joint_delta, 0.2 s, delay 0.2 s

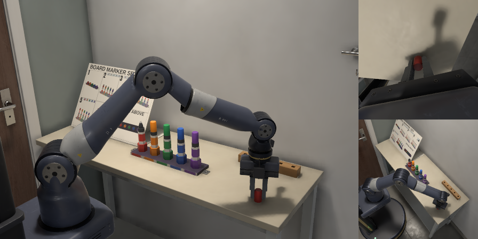R joints 49 54 59 0 67 107, 435 -438 23, 0 0 -100, 39 -92 0, 22. Torso joints 454. Base. Camera -559 -887 693, 75 55 -37, 59 -81 -3

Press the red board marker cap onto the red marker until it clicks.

R489450507500542511478 B500500500
